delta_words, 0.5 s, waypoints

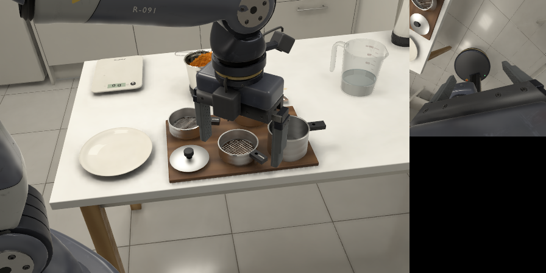R 27 416 481, 0 100 0, 84 0 -54, 110. Base. Camera 769, -4 64 77, 100 6 0

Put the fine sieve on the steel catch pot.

R left 2 up 1 near 1 tipaway 0 B524492500
